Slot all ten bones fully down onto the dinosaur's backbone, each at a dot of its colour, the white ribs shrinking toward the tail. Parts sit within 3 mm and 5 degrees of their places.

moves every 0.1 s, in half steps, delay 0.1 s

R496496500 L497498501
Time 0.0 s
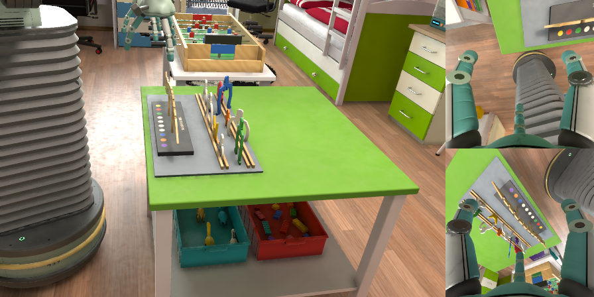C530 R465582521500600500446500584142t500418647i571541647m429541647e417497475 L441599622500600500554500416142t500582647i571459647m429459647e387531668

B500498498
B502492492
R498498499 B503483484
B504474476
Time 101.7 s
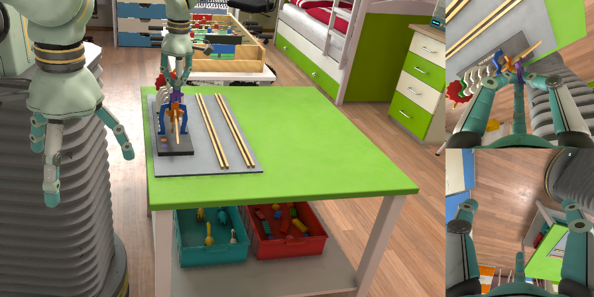C530 R454582371500600500503500600142t500418647i571541647m429541647e389497360 L479607514499600500519500402000t500511645i505495644m495495644e465534582

L498568504
L497554501
L497544501
L497542503
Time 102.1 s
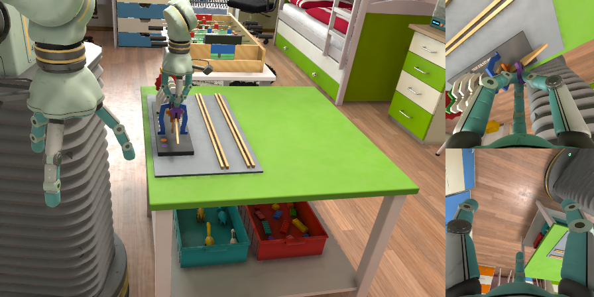C530 R454582371500600500503500600142t500418647i571541647m429541647e389497360 L479620515498600500519500402000t500511645i505495644m495496644e467543582

L498542504
L499540502
L498536504499500502500
L498524504
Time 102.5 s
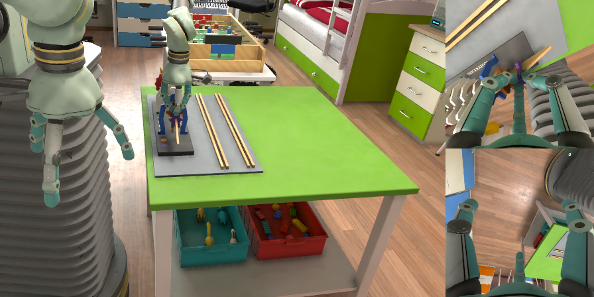C530 R454582371500600500503500600142t500418647i571541647m429541647e389497360 L479627515498600500519500402000t500511645i505495644m495495644e468547581

hold
hold
hold
L498506504t500478486i475516478m525516478
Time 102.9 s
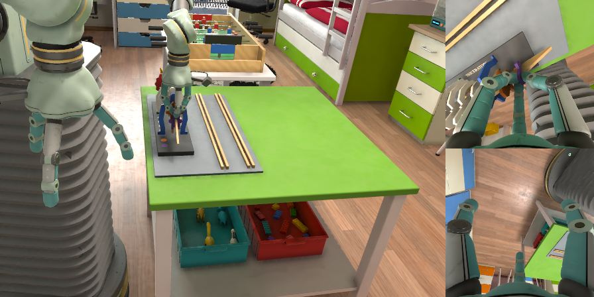C530 R454582371500600500503500600142t500418647i571541647m429541647e389497360 L479628514498600499519499402000t500511645i505495644m495495644e468548581

L498498504t500492496i490506494m510506494
L498496504500500500500t500501500i501500500m499500500
L498496504t500502500i502499500m499499500
L497496503t500503500i502499500m498499500
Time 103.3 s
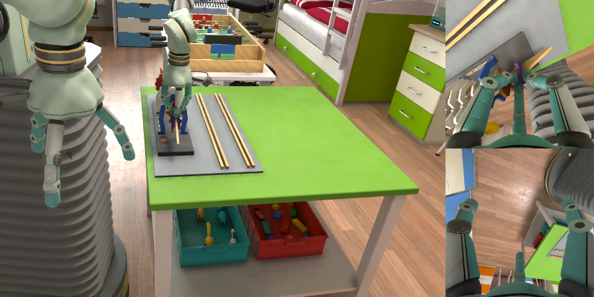C530 R454582371500600500503500600142t500418647i571541647m429541647e389497360 L479627514498600499519500402002t500512645i505495644m495495645e468548581

L497492503t500503500i503498500m497498500
L497482503t500507500i508496501m490495501
L499466502t500507501i508496502m489495502
L499436502t500504501i507497502m492497502
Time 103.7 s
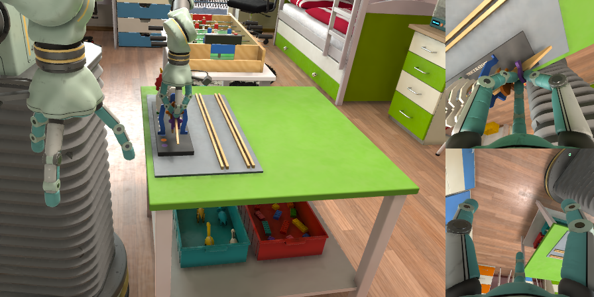C530 R454582371500600500503500600142t500418647i571541647m429541647e389497360 L479626515498600499519500402012t500517645i510492645m491493645e467547581

L497410501t500503501i507497501m493497501
L494388504t500511500i513494500m488494500
L489382506t500519500i518490500m482490500
L475390513t500524500i522488500m478488500
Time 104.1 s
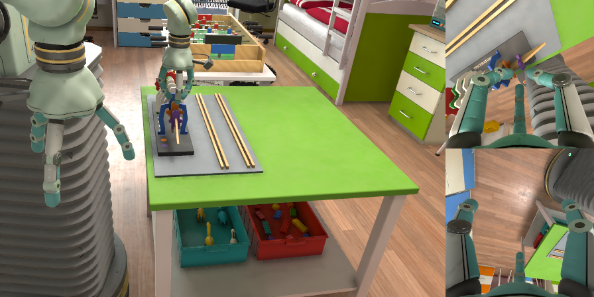C530 R454582371500600500503500600142t500418647i571541647m429541647e389497360 L479613515498600499519499402032t500525647i520488646m480488646e466538583

L458404522
L439424531
L430442538
L438462535
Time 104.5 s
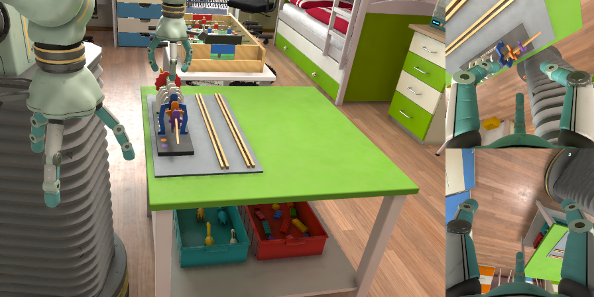C530 R454582371500600500503500600142t500418647i571541647m429541647e389497360 L473595518498600499519499402078t500548647i540477646m459477646e461527587

L452476526
L474488515
hold
hold
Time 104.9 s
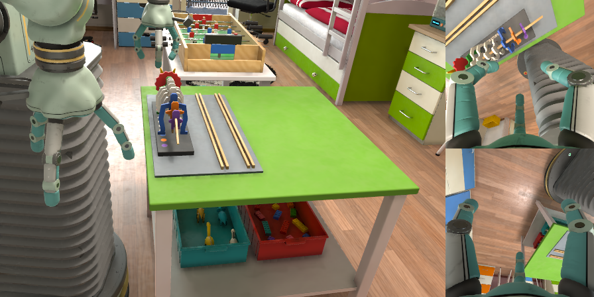C530 R454582371500600500503500600142t500418647i571541647m429541647e389497360 L464590523498600499519499402080t500548647i541476646m458476646e456525593

hold
L497498501
hold
hold
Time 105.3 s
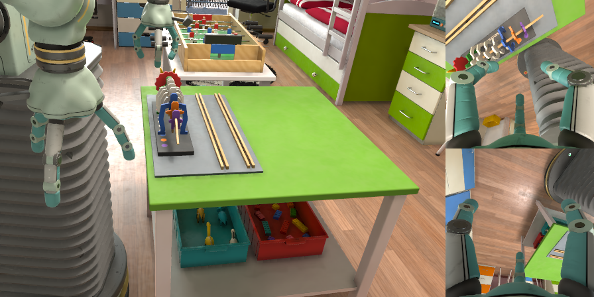C530 R454582371500600500503500600142t500418647i571541647m429541647e389497360 L464590523498600499519500402080t500548647i541476646m458476646e456525593

hold
hold
hold
hold
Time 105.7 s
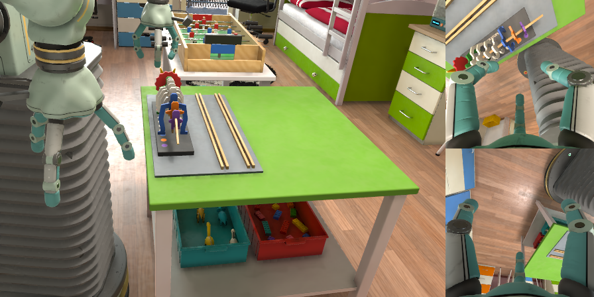C530 R454582371500600500503500600142t500418647i571541647m429541647e389497360 L464590523498600499519500402080t500548647i541476646m458476646e456525593

done
